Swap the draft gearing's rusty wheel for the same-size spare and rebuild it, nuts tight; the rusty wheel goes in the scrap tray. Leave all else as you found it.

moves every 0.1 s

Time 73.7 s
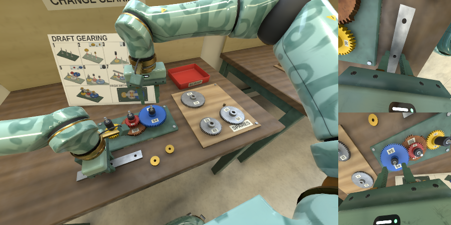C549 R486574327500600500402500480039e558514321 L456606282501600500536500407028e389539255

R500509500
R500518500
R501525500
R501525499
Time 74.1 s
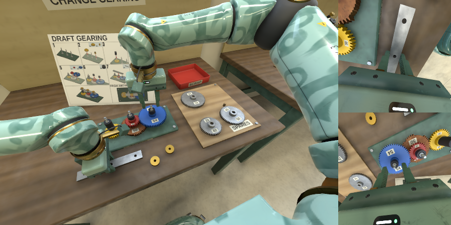C549 R486581327500600500402500480039e558517322 L456606282501600500536500407028e389539255

R500520500
R500513500
R500506500
R501502499500500500479 L501504499500500501514
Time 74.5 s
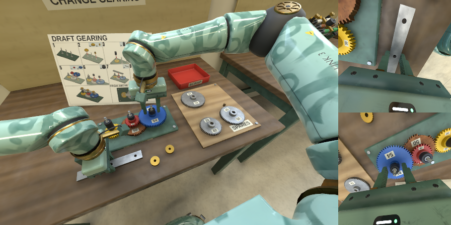C549 R486587327500600500402500480039e557521323 L456606282501600500536500407028e389539255

hold
R500499500
L500501500
R500498500 L500500500
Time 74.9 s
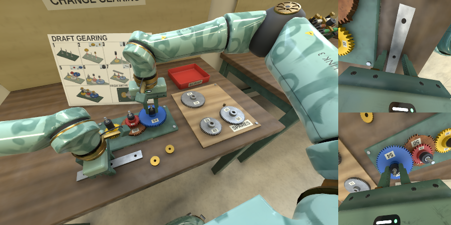C549 R486587327500600500402500480024e558521323 L456606282500600499536499407042e390539255

R500490500500500501494 L500492500501503500500
R500480500 L500481500501507500500
R500472500 L500467500500512500500
R502469499 L501457500500516500500
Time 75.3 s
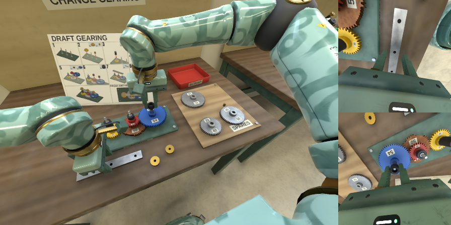C549 R486578327499600500402499480024e558517322 L456597282500600500524500403042e389535254

R510473493 L501451502500519500500
R520480485 L503451506500522500497
R531489477 L507458518500530500500
R540496472 L512469531500536500500
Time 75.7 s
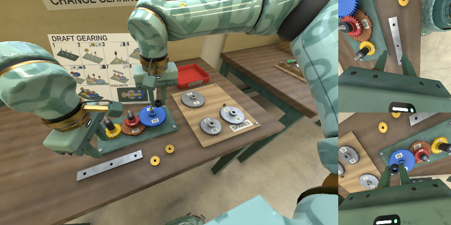C549 R496572320499600501402499480024e567512320 L458579287500600500486500401039e392521254

R544500469 L515482541500539500500
R543503469 L516493546500539501500
R538514472 L516499547501538501500
R531527477 L515500545501535500500
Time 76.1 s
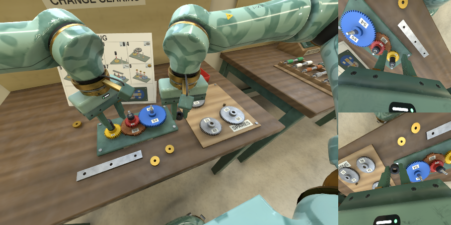C549 R512576308499600501402499480024e583513318 L465576306500600500436500423039e403516263

R519541486 L513500539501530500500
R507547494 L510500531501524500500
R501547498 L507501521501517500500
R500541499 L504501513501511500500
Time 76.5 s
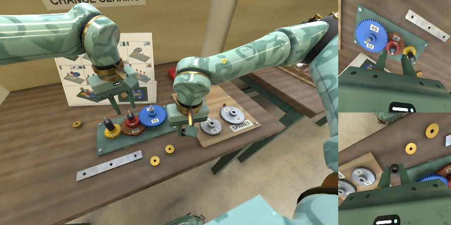C549 R516595306500600500402500480024e586523320 L468576318500600500416500446039e413515269

R500532499
R500523499
R500515500
R501511499 L500499500
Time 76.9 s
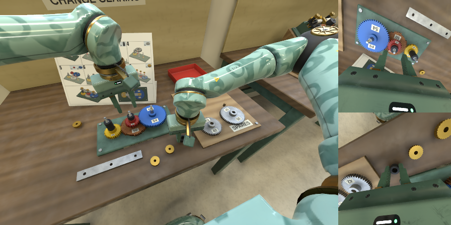C549 R516604306500600500402500480024e584530321 L469576319500600500414500448039e414515270

hold
R500501499
R500501500
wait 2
L500509499
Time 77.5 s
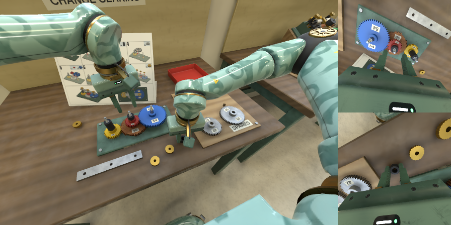C549 R516605306499600500402499480024e584530322 L469576319500600500414500448039e414515270

L499519499
L499525500
L500525500
L501520499
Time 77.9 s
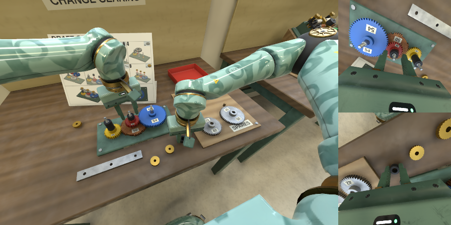C549 R516605306499600500402499480024e584530322 L469586319500600500414500448039e414521271

L500513500
L500506500
hold
hold
R500501500500500500516 L500500500500500500479
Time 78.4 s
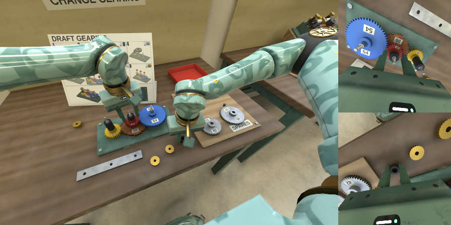C549 R516605306499600500402499480024e584530322 L469588319500600500414500448039e414523272

hold
hold
hold
R500497499 L500498499
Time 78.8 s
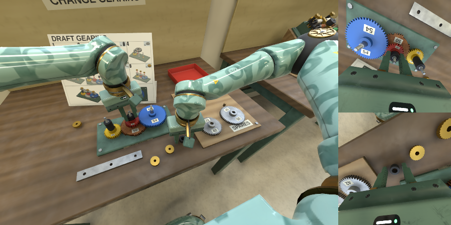C549 R516605306500600500402499480040e584530322 L469588319501600500414501448024e414523272

R500490499 L500490499500500500494
R500480500 L500480499
R500467500 L500471499
R500458500 L497468500
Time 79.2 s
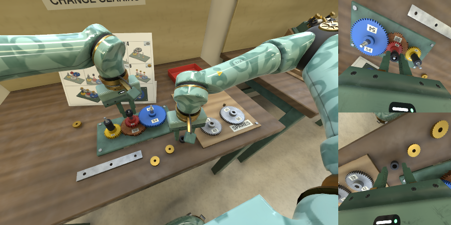C549 R516597306499600500402499480040e585526321 L469582319500600500414500448023e414518271

R497452500 L487473503
R492451501500500499505 L474481507
R479459505 L460491510500499500500
R467470509 L452497513
